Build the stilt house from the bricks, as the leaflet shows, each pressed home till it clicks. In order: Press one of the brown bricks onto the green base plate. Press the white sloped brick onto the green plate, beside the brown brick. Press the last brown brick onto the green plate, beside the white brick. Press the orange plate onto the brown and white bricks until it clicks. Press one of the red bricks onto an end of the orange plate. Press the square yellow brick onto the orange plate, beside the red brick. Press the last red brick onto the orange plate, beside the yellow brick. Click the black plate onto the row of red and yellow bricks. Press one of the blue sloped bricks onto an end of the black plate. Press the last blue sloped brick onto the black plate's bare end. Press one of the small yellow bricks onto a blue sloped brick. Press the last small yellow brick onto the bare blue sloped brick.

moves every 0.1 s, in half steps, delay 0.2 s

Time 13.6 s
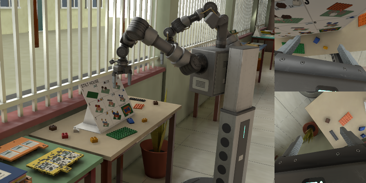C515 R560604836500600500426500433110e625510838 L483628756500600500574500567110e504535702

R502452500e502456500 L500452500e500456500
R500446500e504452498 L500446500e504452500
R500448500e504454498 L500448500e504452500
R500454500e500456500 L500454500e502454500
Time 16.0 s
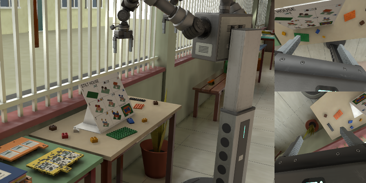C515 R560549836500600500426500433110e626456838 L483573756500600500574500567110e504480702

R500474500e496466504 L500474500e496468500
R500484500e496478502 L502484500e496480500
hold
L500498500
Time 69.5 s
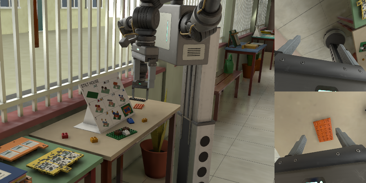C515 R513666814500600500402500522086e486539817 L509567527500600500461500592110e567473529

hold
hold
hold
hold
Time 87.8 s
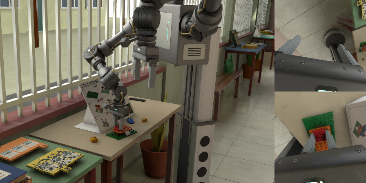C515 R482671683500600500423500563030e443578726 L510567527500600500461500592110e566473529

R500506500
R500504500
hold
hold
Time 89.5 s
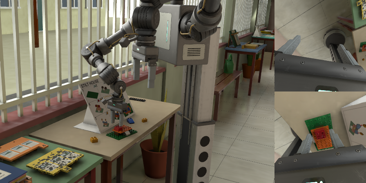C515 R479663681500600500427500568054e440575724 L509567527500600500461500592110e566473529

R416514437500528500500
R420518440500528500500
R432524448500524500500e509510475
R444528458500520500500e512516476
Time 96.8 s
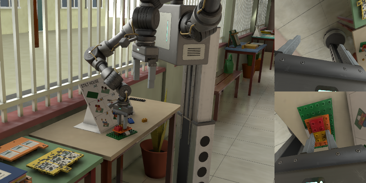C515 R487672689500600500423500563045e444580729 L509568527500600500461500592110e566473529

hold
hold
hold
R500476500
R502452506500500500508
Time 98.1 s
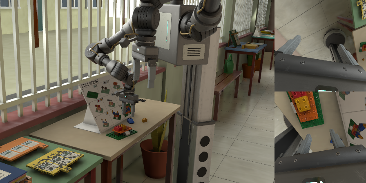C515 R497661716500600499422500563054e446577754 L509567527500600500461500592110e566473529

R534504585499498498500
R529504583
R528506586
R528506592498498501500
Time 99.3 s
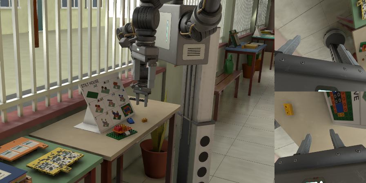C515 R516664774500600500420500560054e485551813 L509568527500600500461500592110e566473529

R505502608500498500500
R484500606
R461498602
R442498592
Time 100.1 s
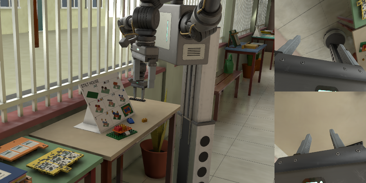C515 R509664816500600499419500558054e486536817 L509568527500600500461500592110e566473529

R410500566
R410502564502498499500
R409502563
R409506563
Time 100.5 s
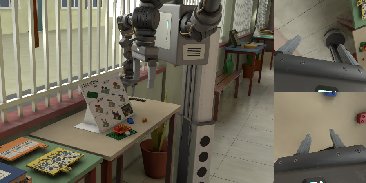C515 R491664831500600499418501558054e484534817 L509568527500600500461500592110e566473529

R412510561501498502500
R423516555
R437522542
R459524527
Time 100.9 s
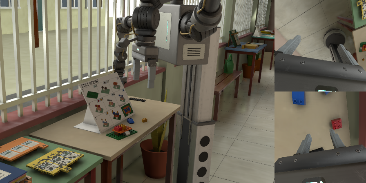C515 R472665844500600499418501557054e482539815 L509568527500600500461500592110e566473529

R478522515
R491514506
hold
hold
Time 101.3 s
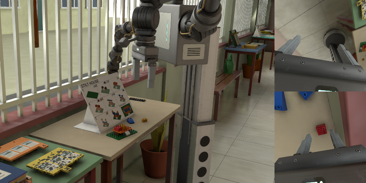C515 R462670851500600499417500556054e481550812 L509567527500600500461500592110e566473529

hold
R501502502
R499514503500496500500
R499526503500494500500
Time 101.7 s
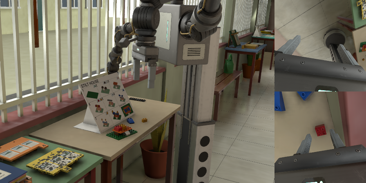C515 R462671851500600500417500556054e481552811 L509568527500600500461500592110e566473529

R501534502
R501534502
R500526500
R500516500
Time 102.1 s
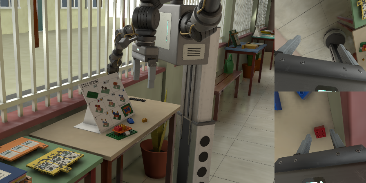C515 R462675851500600500416500554054e482558809 L509568527500600500461500592110e566473529

R500508500
hold
hold
R500498500500500500460
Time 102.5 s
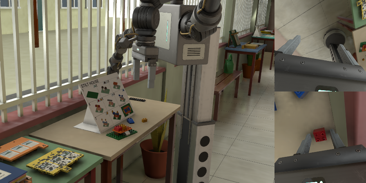C515 R462679851500600500416500554054e483564806 L509568527500600500461500592110e566473529

R500498500500500500460
R501500502500500500460
R500500500500500500463
hold
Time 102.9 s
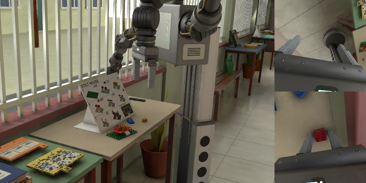C515 R462679851500600500416500554037e483564807 L509568527500600500461500592110e566473529

R500500500
hold
hold
hold
R503476497
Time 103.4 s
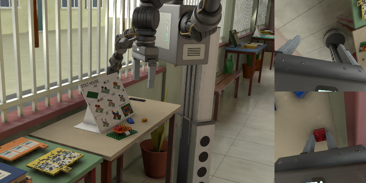C515 R462679851500600500416500554030e483564806 L509568527500600500461500592110e566473529

R510452492
R533436480500502500500e486388536
R561438458500504500500
R580446446
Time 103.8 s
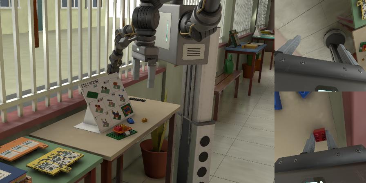C515 R463673850500600500416500554030e482556810 L509567527500600500461500592110e566473529

R588460439497504499500
R589474438497504499500
R587480437
R586484435500504500500
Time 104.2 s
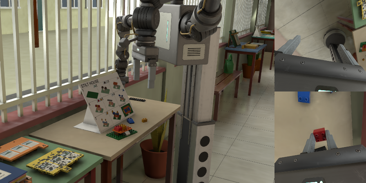C515 R480663839500600500418500557030e483535816 L509568527500600500461500592110e566473529

R587486433
R586488429499504498500
R582488426497504499500
R573494419498504501500
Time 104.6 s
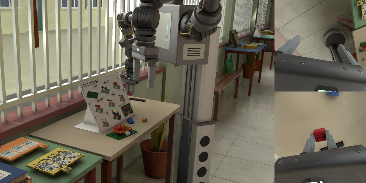C515 R498660825500600501419499559030e485529817 L509568527500600500461500592110e566473529

R563500410500504500500
R540504402500504500500
R518504396
R501504390500504500500
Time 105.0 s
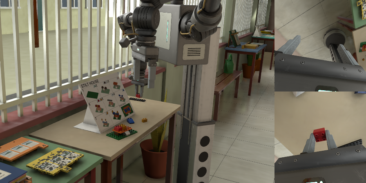C515 R512659808500600500421500561030e485532817 L509568527500600500461500592110e566473529

R490502390500504500500
R485500387497504499500
R484498390
R480498392e480550478
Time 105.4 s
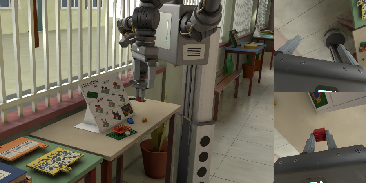C515 R512659785500600501423499563030e485539816 L509568527500600500461500592110e566473529

R478500392
R476498393
R478498392
R477498395
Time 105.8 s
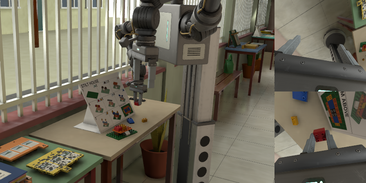C515 R507659760500600500423500564030e480552810 L509568527500600500461500592110e566473529

R479498399
R480498407e395576372
R478500414e378570331
R475502417
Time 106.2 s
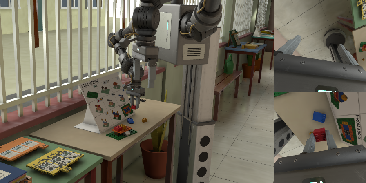C515 R504659740500600499423501564030e471563800 L509567527500600500461500592110e566473529

R475502411
R472504403504500500500
R472508399
R478510401
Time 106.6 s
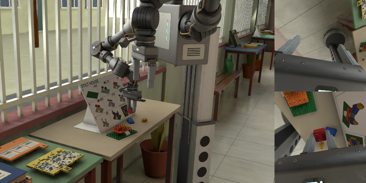C515 R498658721500600498423501563030e448575764 L509568527500600500461500592110e566473529

R482514412
R485516431
R490518452
R496516474
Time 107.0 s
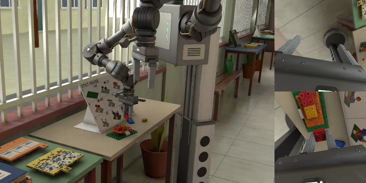C515 R493661700500600500423500564030e441577730 L509568527500600500461500592110e566473529

R499512487
R499508496
R500504500
hold
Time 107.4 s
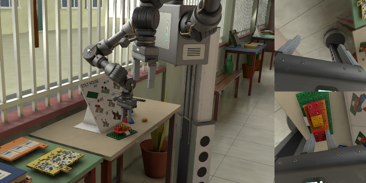C515 R492664696500600500423500564030e442578729 L509568527500600500461500592110e566473529

hold
R500508500
R503514501
R503516501
R503516501
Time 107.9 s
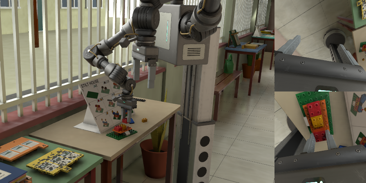C515 R492664696500600500423500563030e442578729 L509568527500600500461500592110e566473529

R499516498
R497518497
R499514498
R500510500
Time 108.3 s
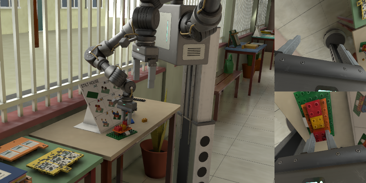C515 R493668696500600500423500564030e444580731 L509568527500600500461500592110e566473529

R500506500
R500506500
R500508500
R500512500
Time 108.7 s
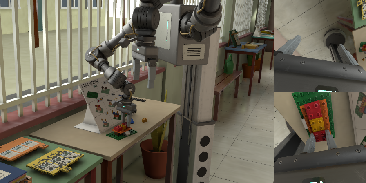C515 R492671696500600500423500564030e445581732 L509568527500600500461500592110e566473529

R500518500
R500520500
hold
hold
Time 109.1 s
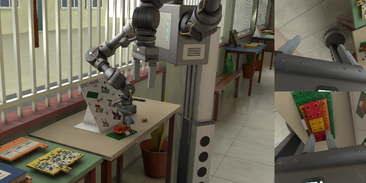C515 R492671696500600500423500564030e445581733 L509567527500600500461500592110e566473529

R500512500
R500506500
R500504500
hold
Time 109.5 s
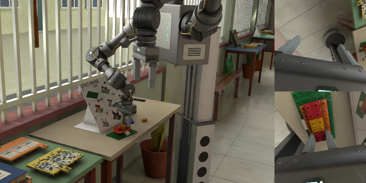C515 R492671695500600500423500564030e445582733 L509568527500600500461500592110e566474529

hold
hold
hold
R501504502500500500516
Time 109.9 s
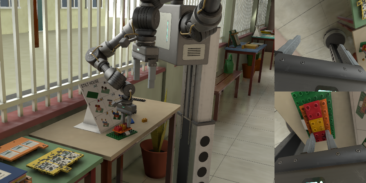C515 R492671695500600500423500564030e445582733 L509568527500600500461500592110e566473529

hold
hold
hold
R500498500
hold
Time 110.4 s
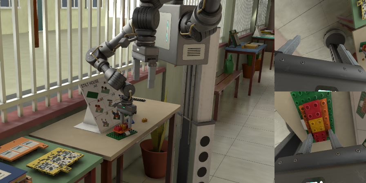C515 R492672696500600500423500564046e445582733 L509568527500600500461500592110e566473529

hold
hold
R500476500e489486483
R502452506500502500508
R508444536500512500500
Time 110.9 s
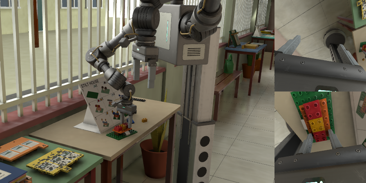C515 R492672696500600500423500564046e445582733 L509568527500600500461500592110e566473529

R518450572500520500500
R524462596500524500500
R527474605500526500500
R529484609500526500500
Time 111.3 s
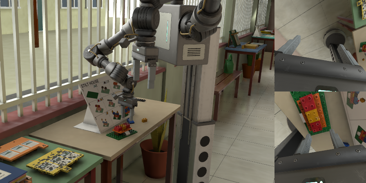C515 R495660705500600499429500571054e442577738 L509568526500600500461500592110e566473529

R529488609500526500500
R527490599500524500500
R528492592499524498500
R525492589499522498500
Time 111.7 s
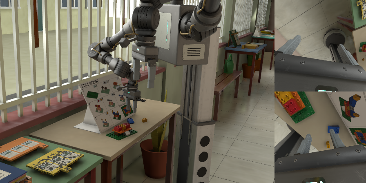C515 R501657727500600500444500583054e452574771 L509568527500600500461500592110e566473529

R519492591500520500500
R517490590499520503500
R514492594499522503500
R513492602499526503500
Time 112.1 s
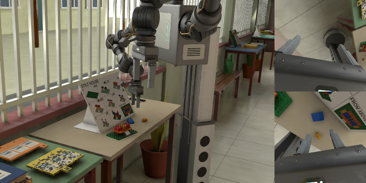C515 R506656744501600500456500590054e472563801 L509567527500600500461500592110e566473529

R515496606498526501500
R518496609498526501500
R518498609498526501500
R516500610500526500500
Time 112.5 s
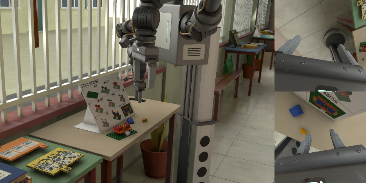C515 R509654765500600501473500596054e484545814 L509568527500600500461500592110e567473529

R514502609500526500500
R511506608501526502500
R507508609500526500500
R501512610500526500500
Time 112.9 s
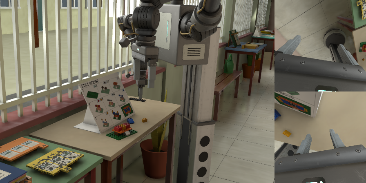C515 R513654791500600500493500600054e485532817 L509568527500600500461500592110e566473529

R496514609500526500500
R496514609502526499500
R494514608502526499500
R494516608502526499500
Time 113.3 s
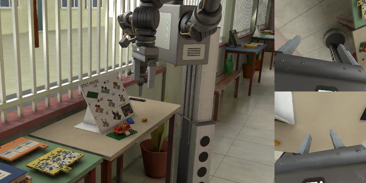C515 R513656811500600499510501600054e486530818 L509568527500600500461500592110e566473529

R491516607500526500500
R490518610500524500500
R488522608501522502500
R488528604503518501500e526570496
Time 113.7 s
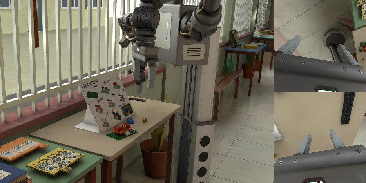C515 R511660836500600499531501595054e488536818 L509568527500600500461500592110e566473529

R490534588
R489538565
R497534540
R497528520
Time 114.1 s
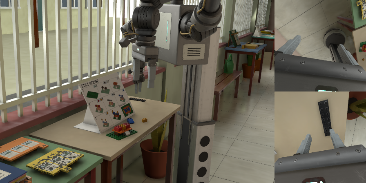C515 R509666856500600499540501592054e495551817 L509567527500600500461500592110e566473529

R499516507
hold
hold
hold
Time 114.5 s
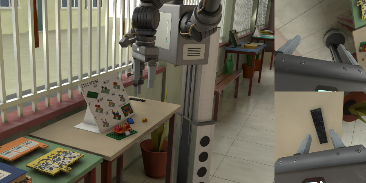C515 R509671860500600500540500592054e499557816 L509567527500600500461500592110e566473529

R503518501
R503536501
R502544499
R501540502
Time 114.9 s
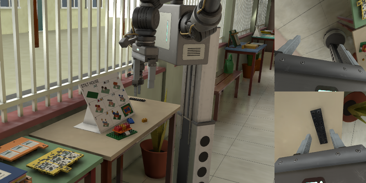C515 R509672860500600500540500592054e500558815 L509568527500600500461500592110e566473529

R500530500
R500518500
R498506501
hold
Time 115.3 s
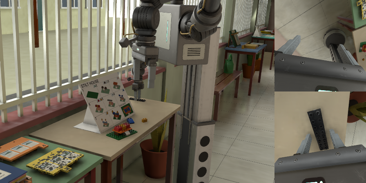C515 R509680860500600500540500592054e508569812 L509567527500600500461500592110e566473529

hold
R500500500500500500460
R500500500500500500460
R500500500500500500460
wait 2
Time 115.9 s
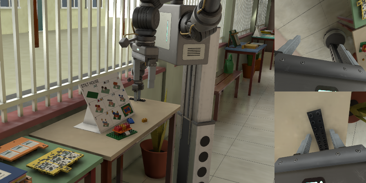C515 R509681860500600500540500592054e508569812 L509568527500600500461500592110e566473529

R500500500500500500460
R500500500500500500469
hold
hold
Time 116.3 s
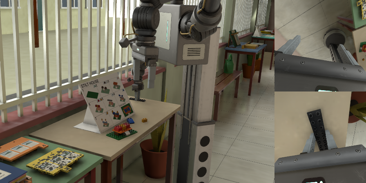C515 R509681860500600500540500592030e508569812 L509568527500600500461500592110e566473529

hold
R500476496500496500500
R501452487500490500500
R505442464500484500500
R513446436499480498500
R518454415499478498500
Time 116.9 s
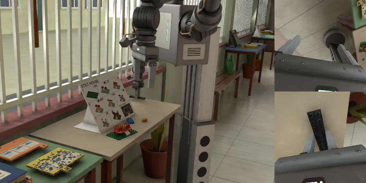C515 R509675858500600500535500594030e501562814 L509567527500600500461500592110e566473529

R522464399497476499500
R522476390497474499500
R522484388498472501500
R519490387498472501500
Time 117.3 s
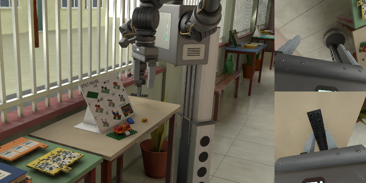C515 R513666840500600501520499598030e489545817 L509568527500600500461500592110e566473529

R516492386497474499500
R512492385499474498500
R508494385500474500500
R504496386500474500500e488518492
